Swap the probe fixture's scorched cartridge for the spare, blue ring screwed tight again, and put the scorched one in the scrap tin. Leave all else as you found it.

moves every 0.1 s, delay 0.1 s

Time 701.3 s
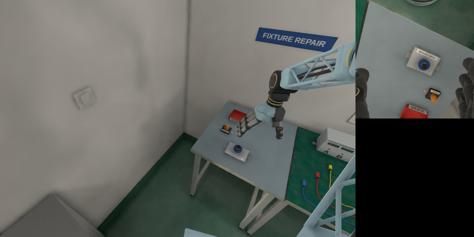C542 R602644386500600501403500523152t500408676i530590678m500590678r470590678e585515288

hold
Ri500503499r500503499
Ri500513494r500513494
Ri500520490r500520490
Ri500528483r500528483
Ri500522485r500522485
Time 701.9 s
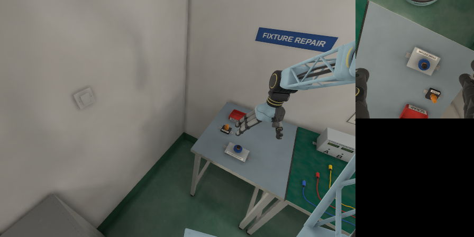C542 R602644386500600501403500523152t500408676i530605671m500590678r470605671e585515288

Ri500512491r500512491
Ri500506495r500506495
Ri500503497r500503497
hold
R500501501500505500500t500504500i500502498m500497500r500502498
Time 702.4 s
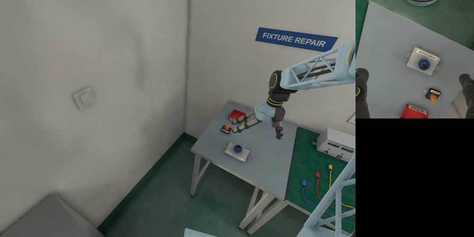C542 R602644386500600501403500523152t500407676i530622660m500590678r470622660e585515288

R499504502500513500500t500507500m500493500
R498507504500523500500t500510500m500490500
R498510506500533500500t500510500m500490500
R498511507500539500500t500510499m500490499
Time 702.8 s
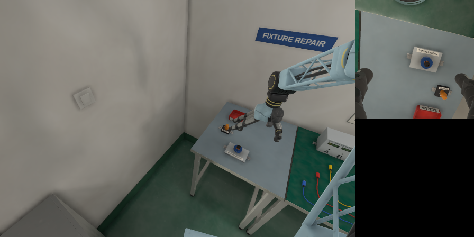C542 R601646388500600501416500554139t500417676i530622660m500579679r470622660e584516291

R497512507500541500500t500508499m500490499
R497512507500541500500t500507500m500489500
R497512507500541500500t500506500m500489500
R497512507500542500500t500507500m500489500
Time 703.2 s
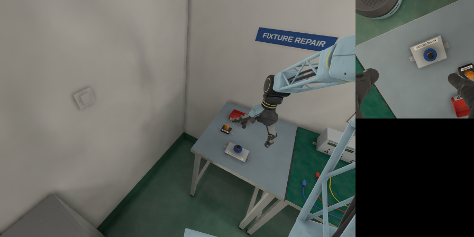C542 R600652391500600500463500593117t500426676i530622660m500566678r470622660e581518296

R497512507500542499500t500507500m500495500
R497512507500543499500t500508500m500496500
R497513508500543500500t500508500
R498513508501542500500t500501500i500502498m500492500r500502498
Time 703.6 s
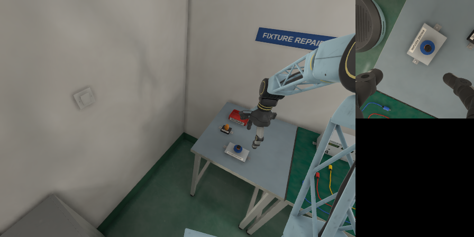C542 R599656394500600500519500598104t500433676i530622660m500560678r470622660e578520301

R498513507501542500500t500497499i500503497m500499500r500503497
R497512506500543500500t500500499
R497512508500544499500t500505500
R497513508500544499500t500511501i500502498m500487500r500502498
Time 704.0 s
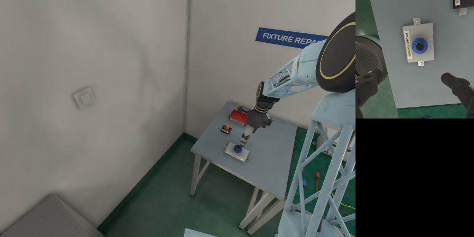C542 R597662397500600500575500566101t500434676i530621660m500558678r470621660e574522307

R496513507500544500500t500503500i500504497m500501500r500504497
R497513507500545500500t500504500m500496500
R498513507500546499500t500499500m500507500
R498514506500546499500
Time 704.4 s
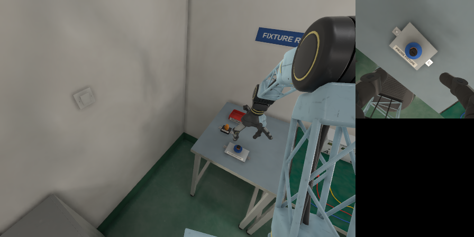C542 R596668400500600500600500504091t500440676i530624658m500554678r470624658e568526314

R498515505501546500500
R499516504501546500500
R499516503500547499500
R499516503500548499500
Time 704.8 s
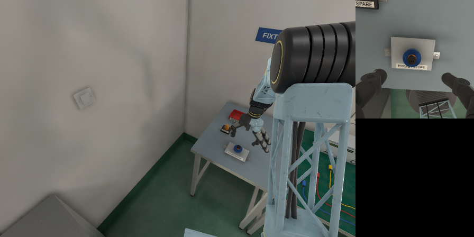C542 R595675402500600500579501438096t500439676i530625657m500558678r470625657e561530321

R499516502500548499500e483512514
R499517501500549500500e484513515
R499516502500548500500e481513515
R499516502500546499500e480514515
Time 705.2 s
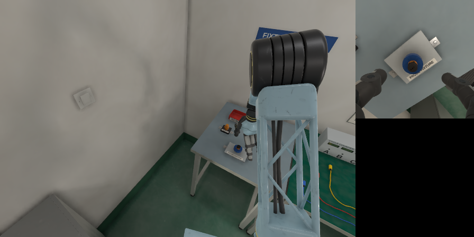C542 R595682403500600500516500401096t500439676i530625657m500558678r470625657e553535327

R500513502500538499500e483513512
R500509501500528500500
R500505500500516500500
R500502500500506500500
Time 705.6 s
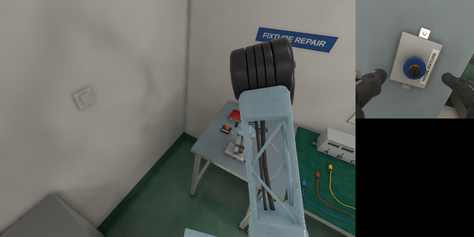C542 R595687404500600500463500407096t500439676i530625657m500558678r470625657e545541333

hold
hold
hold
R499506500t500503500m500499500
R499512500500500499500t500506500m500495500
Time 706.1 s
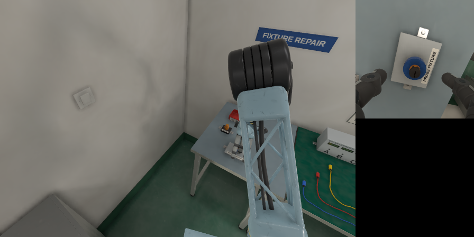C542 R595687404500600500463500407096t500439676i530625657m500558678r470625657e545541334

R499516500t500509500m500492500
R499517500t500510500m500489500
R500515500t500508500m500489500
R500512500t500507500m500488500
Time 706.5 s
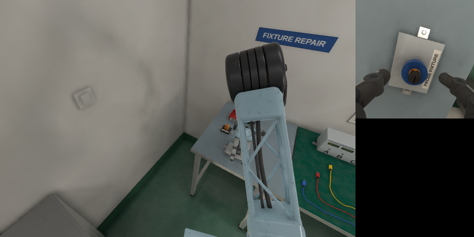C542 R594693404501600500463500407081t500447676i530625657m500551678r470625657e545544337

R500508500t500508500m500488500
Rt500510500m500488500
R500501500t500512500m500488500
R500500500500499500500t500512500m500494500
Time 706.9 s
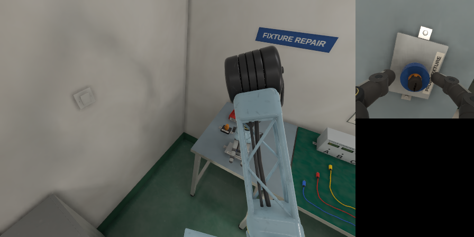C542 R594697404501600500463500407055t500457676i530625657m500535678r470625657e546546338

Rt500512500m500499500
R500500500500498500500t500504498i500498502m500491497r500498502
R500500500500494500500t500510496i500494505m500477492r500494505
R500500500500487500500t500518493i500493506m500464486r500493506
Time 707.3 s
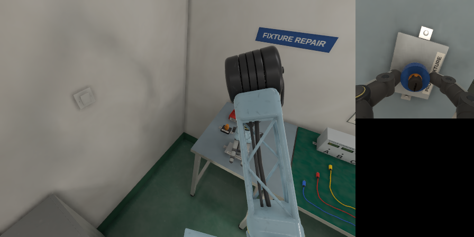C542 R594697404501600500465500406044t500465676i530624658m500533678r470624658e546546338

R500499500500476501500t500522492i500492506m500463485r500492506
R500498500500465501500t500523493i500492506m500462485r500492506
R500499501500456500500i500492506r500492506
R500499501500452500500i500492505r500492505
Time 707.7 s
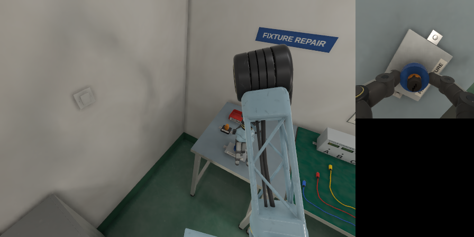C542 R594698404500600500498500400041t500466675i530616664m500531677r470616664e551544337

R500498500500450501500i500492505r500492505
R500499500500448501500i500492505m500462485r500492505
R500499500500448501500i500492505r500492505
R499499500500448501500i500492505r500492505
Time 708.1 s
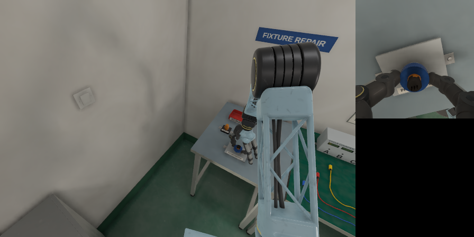C542 R594697404501600500574499433041t500466675i530605671m500531677r470605671e563541334

R499499500500448501500e528495493
R499499500500448501500
R499499500500448501500
R499499500500448501500
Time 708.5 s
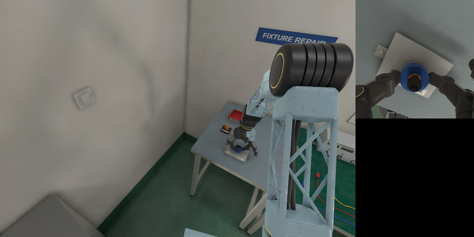C542 R594698404501600500600499506041t500466675i530598675m500531677r470598675e575540332

R499499499500448501500
R499499499500448501500
R499499499500448501500
R499499500499448501500e529503493
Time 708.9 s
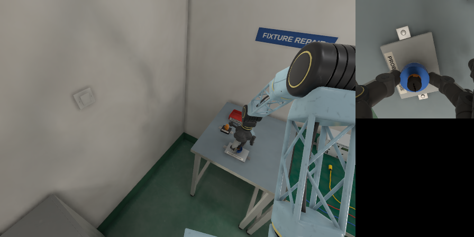C542 R594698404501600501566499575041t500466675i530598676m500531677r470598676e585540329

R499499500499448501500
R500499499499448501500
R500499499500448501500
R500499499500449501500
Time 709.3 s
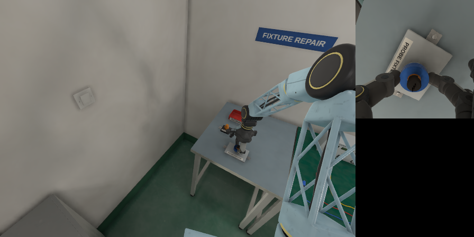C542 R594697404501600500493500600041t500465675i530598676m500530677r470598676e597542326

R500499500499450500500
R499499500499450500500
R499499500500450500500
R500499500500451500500e527510494
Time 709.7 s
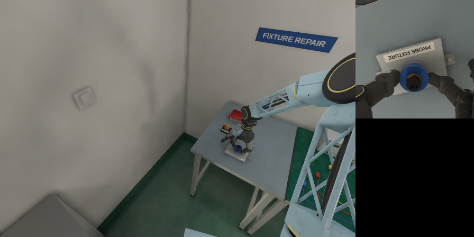C542 R594697404501600500432500574041t500465676i530598676m500530677r470598676e604544325

R500499500499452500500
R500499500499452501500
R500499501500452501500
R500499501500453500500
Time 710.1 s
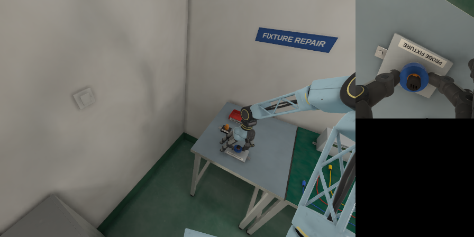C542 R594697404500600500400500509041t500465676i530598676m500530677r470598676e616549322

R500499501500453500500
R499499501500454500500
R499499501500455500500
R499499502500454500500e522516495
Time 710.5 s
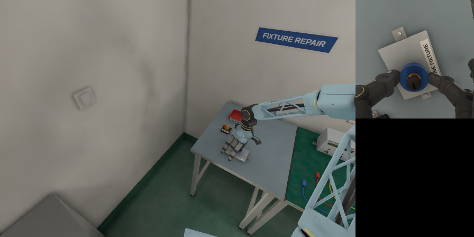C542 R594697404501600500424500435041t500465676i530598676m500530678r470598676e627556320

R499499502500454501500
R499499502500456501500
R498499502501457500500
R498499502501460500500
